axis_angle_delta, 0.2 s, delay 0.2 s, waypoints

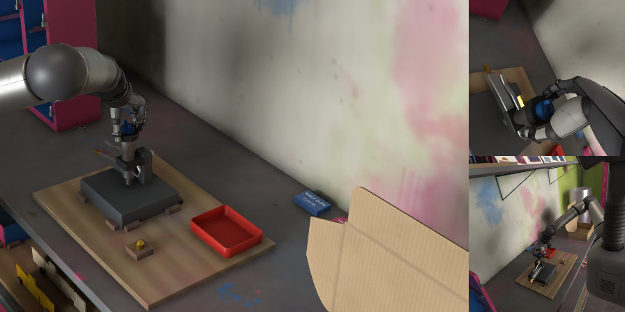R 490 -137 190, 0 0 -100, 93 37 -1, 55, tips 12 5 104, 20 73 105, 5 73 105, -9 34 54. Base. Camera -291 -1358 1003, 57 64 -51, 76 -64 4

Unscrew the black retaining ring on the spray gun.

position: 0.0 0.0 0.0; rotation: 0.00 0.00 -1.00 38.0; gripper: 5.6; thumb: 0.1 0.0 0.0; index: 0.0 0.0 0.0; middle: 0.0 0.0 0.0; ring: 0.0 0.0 0.1
base: 0.0 0.0 0.0
